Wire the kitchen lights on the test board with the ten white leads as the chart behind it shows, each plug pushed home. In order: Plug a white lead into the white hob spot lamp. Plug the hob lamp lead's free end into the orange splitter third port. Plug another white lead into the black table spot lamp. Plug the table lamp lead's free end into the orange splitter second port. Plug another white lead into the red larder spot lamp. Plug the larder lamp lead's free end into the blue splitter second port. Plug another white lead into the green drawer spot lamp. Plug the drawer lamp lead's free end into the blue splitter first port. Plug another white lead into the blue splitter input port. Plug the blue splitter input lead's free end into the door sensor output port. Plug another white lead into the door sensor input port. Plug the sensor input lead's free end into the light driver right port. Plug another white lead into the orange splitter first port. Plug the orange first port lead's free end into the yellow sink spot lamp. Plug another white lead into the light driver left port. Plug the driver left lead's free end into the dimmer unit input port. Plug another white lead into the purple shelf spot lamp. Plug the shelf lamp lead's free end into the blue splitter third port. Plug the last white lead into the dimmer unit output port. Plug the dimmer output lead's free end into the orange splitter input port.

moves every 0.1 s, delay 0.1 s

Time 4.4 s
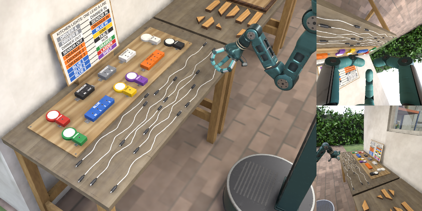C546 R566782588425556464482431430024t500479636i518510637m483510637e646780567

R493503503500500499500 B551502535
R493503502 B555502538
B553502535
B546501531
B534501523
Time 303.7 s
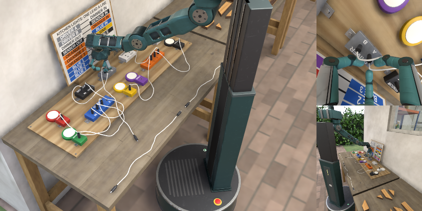C546 R424822633500600500474500403027t500478637i519511636m481511636e479745595

R495480476498503505500i498499500m502499500
R492483457496506511500
R490489445494508513500
R488494441493508514500
R487498440492509513500
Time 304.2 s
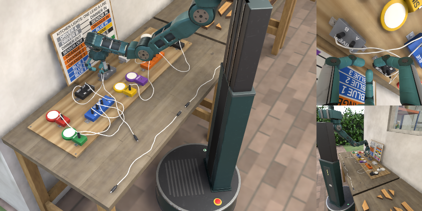C546 R420813617486599495467491406024t500479637i518510636m482510636e486755586

R488501440490509512500
R488501441490509511500
R489501441490509511500
R494501440489509509500
R499501440488509508500
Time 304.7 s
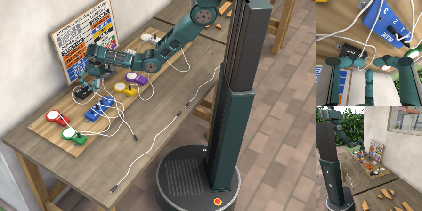C546 R413813584462591484456468416024t500480637i518510636m483510636e493762574

R505500439488508506500
R511500440488508505500
R517500442488509504500
R522501444488508503500
R525501445488508501500
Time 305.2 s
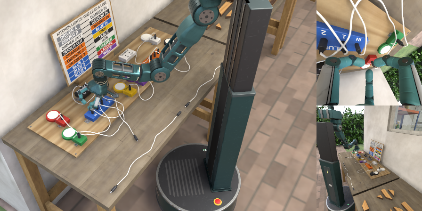C546 R417812550449582473448446434024t500480637i518510636m483510636e501768565

R527501446488508500500
R531501448488507499500
R535500451488507498500
R540500455488507497500
R545500459489506496500
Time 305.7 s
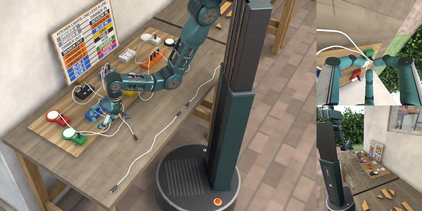C546 R435812518444574464439433458024t500480637i518510636m483510636e517774558

R549500464489506495500
R552500468490506494500
R554500474491505492500
R556500477491505491500
R556500481492505491500
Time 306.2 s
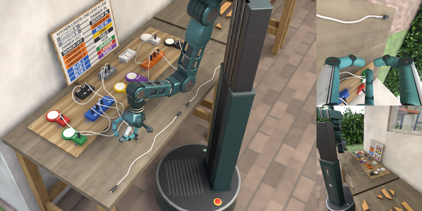C546 R460812502447573457429434476024t500480637i518510636m483510636e529777560

R558500485493504490500
R559500492494503488500
R560500499495502487500
R559500506497502487500
R558500513498502487500
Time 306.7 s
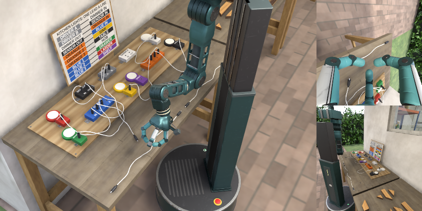C546 R496812495460578452414450490024t500480637i518510636m483510636e544779572

R557500519500501487500
R556500523501500486500
R555500525503499486500
R554501523505498486500
R553503517508496487500
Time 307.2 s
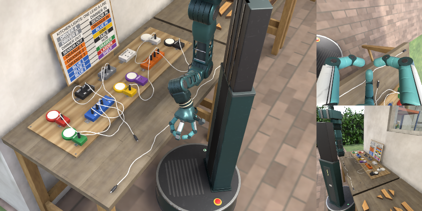C546 R525812505477586454405470491024t500480637i518510636m483510636e551778585

R550505510510495488500
R536505501508495491500
R520505493506496494500
R509504493
hold
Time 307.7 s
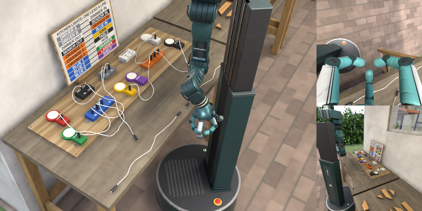C546 R548815509497594466402490480024t500480637i518510636m483510636e547778587

hold
hold
R500498500
R500492499e500492500
R500484499e500483500
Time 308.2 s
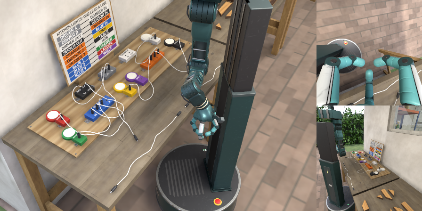C546 R548814509498594466402491480024t500480637i518510636m483510636e547777586

R500479500e500478500
R500480501e500479501
R500486501e500484501
R500494500
hold
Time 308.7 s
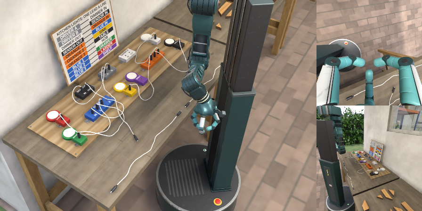C546 R548805509498594466402491480024t500480637i518510636m483510636e547768587

hold
hold
R500500500
hold
B500500495
B500500486
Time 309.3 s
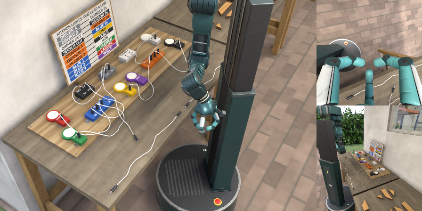C546 R548805509498594466402491480024t500480637i518510636m483510636e547768586

B500500475
B500500466
B500500457
B500500449
B500500442
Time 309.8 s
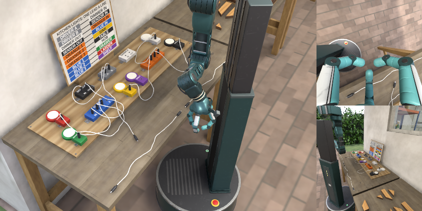C546 R542805511494594467401491490024t500480637i518510636m483510636e549768588

B500500436
R499500500 B500500430
B500500426
B500500423
B500500421
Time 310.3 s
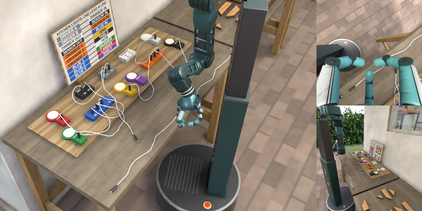C546 R527805518486594469402491515024t500480637i518510636m483510636e553768591

B500500419
B500500419
B500500420
B500500423
B500500426
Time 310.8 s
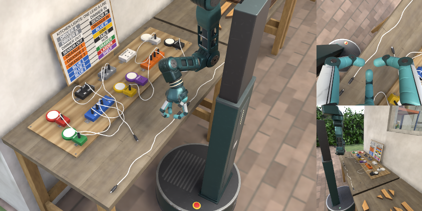C546 R512805532478594475411491544024t500480637i518510636m483510636e559768594

B500500431
B500500438
B500500444
B500500452
B500500460
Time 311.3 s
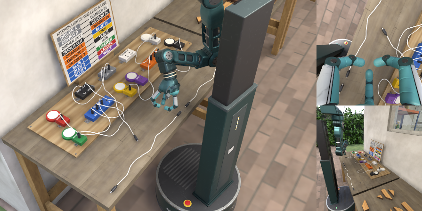C546 R503805546472594481424491565024t500480637i518510636m483510636e564768594

B500500469
B500500478
B500500487
R501500499
hold
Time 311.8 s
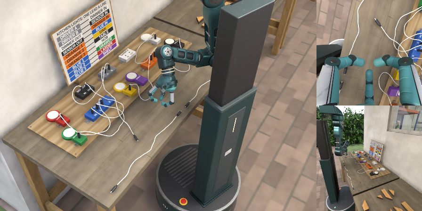C546 R500805553470594484432491573024t500480637i518510636m483510636e566768594

hold
hold
R489502494500500499500
R476505486501499498500
R462510479502497496500
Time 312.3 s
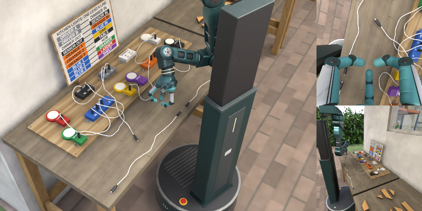C546 R499806552471594484432491573024t500480637i518510636m483510636e564768594

R453515474504496494500
R451521472506494492500
R455525474508492490500
R465526481508490489500
R476525487508489488500
